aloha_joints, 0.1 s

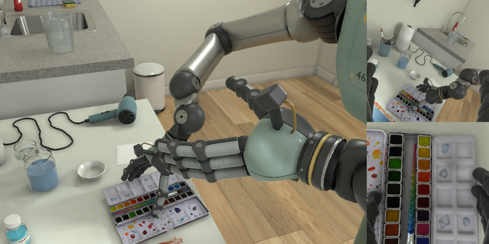R joints 44 61 -66 118 -51 -48 -166, 538 -264 30, 55 2 -84, 24 -96 14, 115, tips 0 -70 146, 23 62 148, 0 63 148, -23 71 146. L joints 29 50 -19 138 -38 -8 -170, 493 32 400, 48 -87 -7, -80 -47 37, 126, tips 0 76 145, 23 -74 147, 0 -74 147, -23 -74 147. Torso joints 680. Camera 647 400 630, -27 -82 -51, -95 32 0
[0.499, 0.881, -0.335, 2.405, -0.663, -0.135, -2.963, 1.00, 0.000, 0.076, 0.145, 0.023, -0.074, 0.147, 0.000, -0.074, 0.147, -0.023, -0.074, 0.147, 0.775, 1.065, -1.158, 2.052, -0.890, -0.834, -2.896, 0.91, 0.000, -0.070, 0.146, 0.023, 0.062, 0.148, 0.000, 0.063, 0.148, -0.023, 0.071, 0.146, 0.680]

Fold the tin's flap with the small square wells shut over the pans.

[0.499, 0.881, -0.335, 2.406, -0.663, -0.135, -2.963, 1.00, 0.000, 0.076, 0.145, 0.023, -0.074, 0.147, 0.000, -0.074, 0.147, -0.023, -0.074, 0.147, 0.808, 1.006, -1.170, 2.066, -1.027, -0.956, -2.819, 0.78, 0.000, -0.062, 0.148, 0.023, 0.062, 0.148, 0.000, 0.062, 0.148, -0.023, 0.061, 0.149, 0.680]
